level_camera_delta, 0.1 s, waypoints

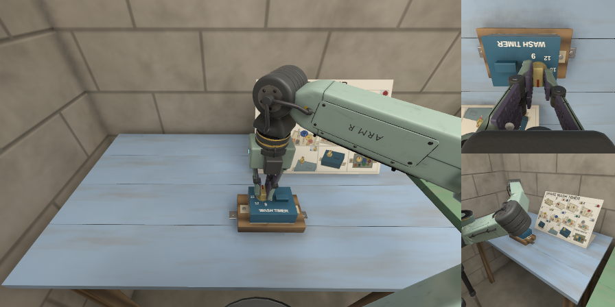R 80 371 299, 0 100 0, -100 0 1, 14. Base. Camera 478, 0 65 76, 100 0 0

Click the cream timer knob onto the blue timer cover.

R500500500500500500506 B500500500
